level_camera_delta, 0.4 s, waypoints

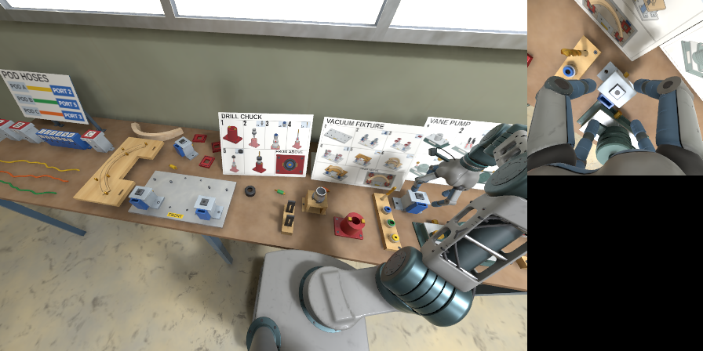R 648 584 353, 0 100 0, 98 0 -19, 90, tips 0 -54 157, 54 0 157, 0 54 158, -54 0 157. Base. Head 10 54. Camera 1549, 0 81 59, 100 0 0

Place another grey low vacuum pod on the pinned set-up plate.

R500566501500500500501t500500500i500500500m500500500r500500500 B500500500
